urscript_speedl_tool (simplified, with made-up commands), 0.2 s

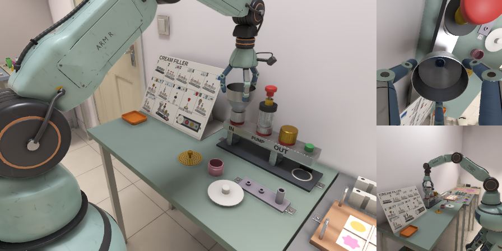R 182 294 793, 1 100 1, -84 1 -54, 99, tips 0 -57 147, 51 29 147, -49 28 147. Base. Camera 519, 0 48 88, 100 0 0

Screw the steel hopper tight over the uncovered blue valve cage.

speedl(in_tool([0.002, -0.001, 0.001, 0.00, 0.00, 0.00]), a=5)
rq_move(105)
set_thumb([0.000, 0.037, 0.000])
set_index([-0.041, -0.022, 0.000])
set_middle([0.042, -0.024, 0.000])
set_base([0.000, 0.000, 0.00])
